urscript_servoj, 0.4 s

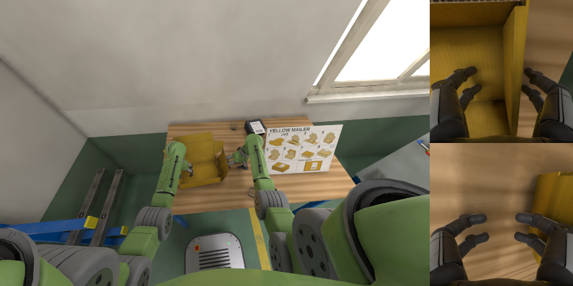R joints 8 -4 46 47 56 -110 -65, 514 -171 30, 2 34 -94, -6 94 34, 43, tips 19 -30 130, 18 30 131, -18 30 131, -18 -30 131. L joints -10 -3 41 54 33 -113 -43, 505 141 20, 1 6 -100, 0 100 6, 82, tips 18 47 147, 18 -51 146, -18 -45 147, -18 47 147. Torso joints 808. Base. Head -7 53. Camera 102 -10 827, 60 -7 -80, -12 -99 0
servoj([0.1352, -0.0654, 0.8022, 0.8196, 0.9697, -1.9237, -1.1400]) # right
rq_move(167) # right
set_thumb([0.019, -0.030, 0.130]) # right
set_index([0.018, 0.030, 0.131]) # right
set_middle([-0.018, 0.030, 0.131]) # right
set_ring([-0.018, -0.030, 0.131]) # right
servoj([-0.1678, -0.0447, 0.7072, 0.9449, 0.5812, -1.9686, -0.7557]) # left
rq_move(89) # left
set_thumb([0.018, 0.047, 0.147]) # left
set_index([0.018, -0.051, 0.146]) # left
set_middle([-0.018, -0.045, 0.147]) # left
set_ring([-0.018, 0.047, 0.147]) # left
set_torso([0.808])
set_base([0.000, 0.000, 0.0000])
set_head([-0.1242, 0.9209])

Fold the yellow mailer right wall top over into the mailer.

servoj([0.0294, -0.1160, 0.8674, 0.8798, 1.0351, -1.9794, -0.9821]) # right
set_thumb([0.018, -0.029, 0.130]) # right
servoj([-0.1911, -0.0281, 0.6722, 0.9226, 0.5225, -1.9377, -0.7352]) # left
rq_move(64) # left
set_index([0.018, -0.062, 0.146]) # left
set_middle([-0.018, -0.040, 0.147]) # left
set_torso([0.807])
set_base([0.000, 0.000, 0.0003])
